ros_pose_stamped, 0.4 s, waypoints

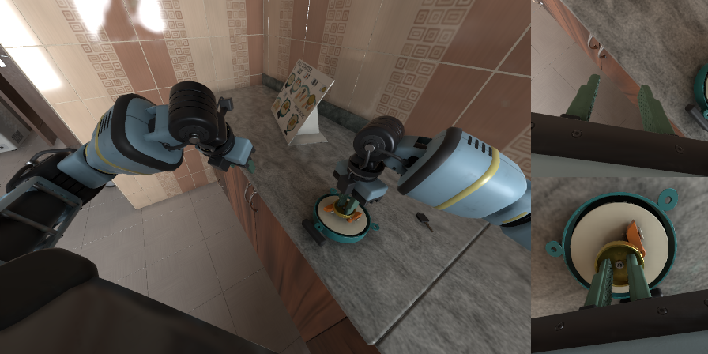R 536 -93 62, 0 0 -100, -79 -61 0, 19. L 513 191 154, 51 -8 -86, -13 -99 1, 49. Base. Head 17 43. Camera 188 25 447, 70 22 -68, 30 -95 0
right_pose: {position: {x: 0.5364, y: -0.0931, z: 0.0622}, orientation: {x: 0.899, y: -0.439, z: -0.001, w: 0.001}}
right_gripper: {position: 0.0186}
left_pose: {position: {x: 0.5134, y: 0.1910, z: 0.1535}, orientation: {x: 0.961, y: -0.063, z: 0.268, w: 0.022}}
left_gripper: {position: 0.0489}
base: {forward: 0.0000, left: 0.0000, turn_left: 0.000}
head: {pan: 0.302, tilt: 0.749}

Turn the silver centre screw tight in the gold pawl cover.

right_pose: {position: {x: 0.5354, y: -0.0934, z: 0.0652}, orientation: {x: 0.898, y: -0.440, z: -0.001, w: 0.001}}
right_gripper: {position: 0.0244}
left_pose: {position: {x: 0.5135, y: 0.1911, z: 0.1530}, orientation: {x: 0.961, y: -0.063, z: 0.268, w: 0.022}}
head: {pan: 0.304, tilt: 0.751}
